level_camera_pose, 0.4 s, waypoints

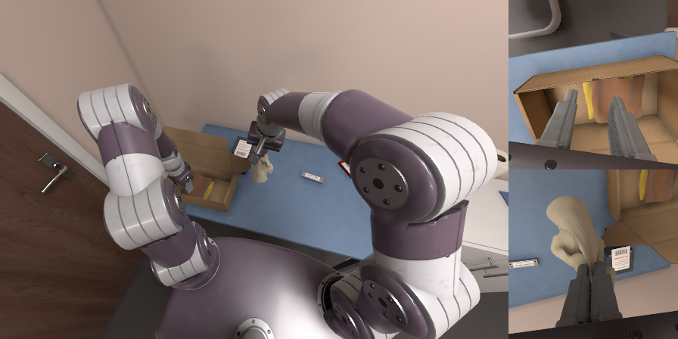R 21 475 398, -11 96 27, -96 -17 20, 6. L -274 673 382, 0 100 1, -83 -1 56, 37. Base. Camera 1676, 0 82 57, 100 0 0
R505619349489596527404483520006 L431668345500600501417499556037 B500500500

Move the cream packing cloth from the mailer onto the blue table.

R505619350489596527403484520001 L431668346500600500418500557037 B507460500
